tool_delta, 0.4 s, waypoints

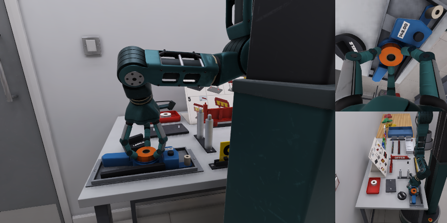R -70 230 408, 0 100 0, 1 0 -100, 52, tips 0 -35 152, 30 17 152, -30 17 152. Base. Camera 273, -1 27 96, 100 3 0

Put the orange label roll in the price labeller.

R500500504500500500504t500498500i501501500m499501500 B500500500
